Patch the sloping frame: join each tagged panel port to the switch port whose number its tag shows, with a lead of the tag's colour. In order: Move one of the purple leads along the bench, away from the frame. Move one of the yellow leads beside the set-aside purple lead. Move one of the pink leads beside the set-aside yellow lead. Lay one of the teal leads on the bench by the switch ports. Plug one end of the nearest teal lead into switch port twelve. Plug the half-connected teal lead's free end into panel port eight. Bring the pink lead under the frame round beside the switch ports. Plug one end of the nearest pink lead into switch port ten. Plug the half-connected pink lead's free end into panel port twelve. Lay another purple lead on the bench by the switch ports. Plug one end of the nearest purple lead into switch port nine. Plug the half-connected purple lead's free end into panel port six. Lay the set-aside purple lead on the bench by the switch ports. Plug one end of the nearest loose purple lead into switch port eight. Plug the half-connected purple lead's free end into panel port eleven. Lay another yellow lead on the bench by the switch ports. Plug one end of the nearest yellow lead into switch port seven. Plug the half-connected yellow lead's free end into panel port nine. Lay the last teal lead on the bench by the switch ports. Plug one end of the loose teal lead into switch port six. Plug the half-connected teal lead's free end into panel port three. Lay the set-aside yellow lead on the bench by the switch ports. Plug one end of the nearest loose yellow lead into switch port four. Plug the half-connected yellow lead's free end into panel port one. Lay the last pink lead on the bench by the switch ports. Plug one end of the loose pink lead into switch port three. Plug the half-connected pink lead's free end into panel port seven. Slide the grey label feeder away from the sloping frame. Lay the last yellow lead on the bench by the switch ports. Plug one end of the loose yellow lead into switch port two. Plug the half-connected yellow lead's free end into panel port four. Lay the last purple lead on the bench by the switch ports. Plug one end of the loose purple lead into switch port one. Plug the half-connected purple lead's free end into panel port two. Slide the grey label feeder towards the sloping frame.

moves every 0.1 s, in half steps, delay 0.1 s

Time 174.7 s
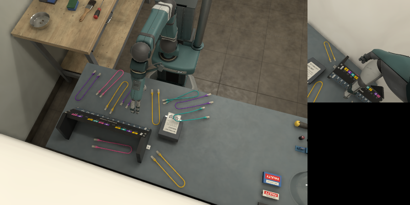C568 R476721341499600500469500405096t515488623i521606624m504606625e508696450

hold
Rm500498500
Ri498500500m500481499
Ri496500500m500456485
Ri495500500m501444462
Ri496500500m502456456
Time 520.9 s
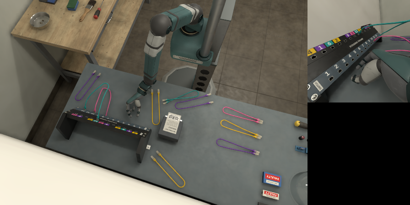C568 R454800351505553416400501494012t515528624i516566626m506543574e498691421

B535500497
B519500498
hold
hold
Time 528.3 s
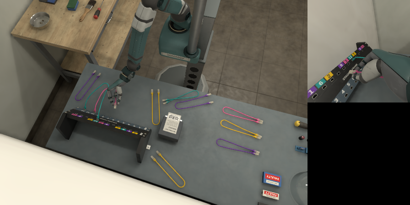C568 R434768358502552415400502499002t515535624i516558626m506545563e493670441

R426450488510506493500
R410478492510510493500
R405496496509510491500t501509497i502490497
R403502497509512491500t501511497i502489496
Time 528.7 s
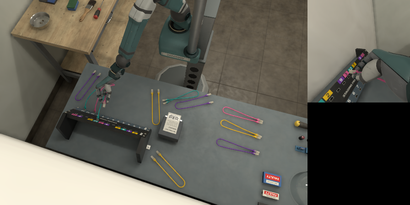C568 R421757355501558418400506503002t515535624i516558626m506545563e493667446

R403504497507510492500t501512496i502487495
R403506497507510492500t501513496i502485495
R402506499506510490500t501515495i502484494
R402504499506510490500t502516495i503484494
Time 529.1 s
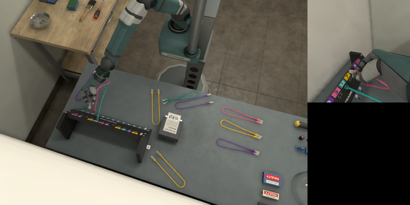C568 R401758354499563422401512511002t515535624i516558625m506545563e484674443

R405508500507510492500
R422522504506508493500
R442536508505506496500
R469542510
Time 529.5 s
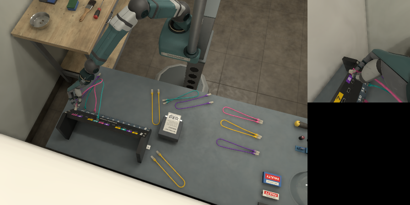C568 R383761353498567426403518518001t516536624i516558626m506545563e475685439

R488542512500502500500t500510497i502488496m500500499
R499538512t500506498i501492497
R502536508500502500500
R503534507m500500501
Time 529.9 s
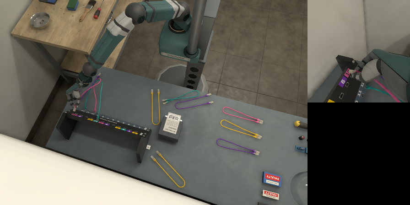C568 R379768355497568426404518520001t516535624i517558626m506545563e471691438

R503530507t500508498i501492498
R503518505
hold
hold
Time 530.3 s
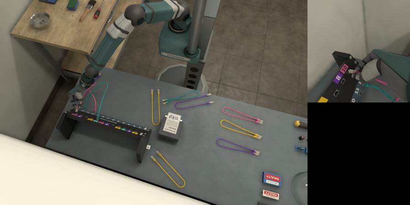C568 R379775356497568426404518521002t516535624i516559626m506545563e470693438

hold
hold
hold
hold
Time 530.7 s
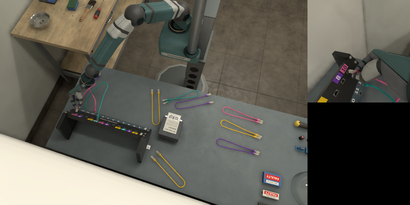C568 R379775356497568426404518521002t516535624i516559626m506545563e470693438

hold
R497498499507496497500
R496498497515492495500
R495498498521488492500
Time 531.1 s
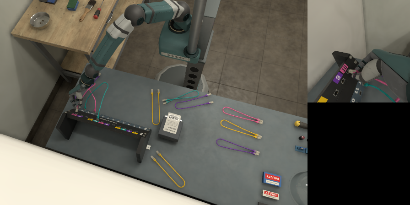C568 R379775356497568427404518520002t516535624i516559626m506545563e470693438

R495500498523488492500
R496502495514490493500
R497504493
R499504494502498499500
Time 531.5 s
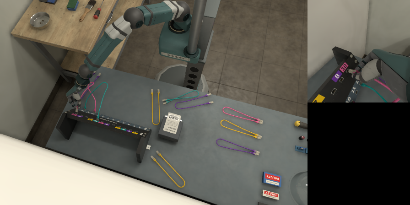C568 R378776356507578438403521515002t516535624i516559626m506545563e468697437

hold
hold
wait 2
R499502498
hold
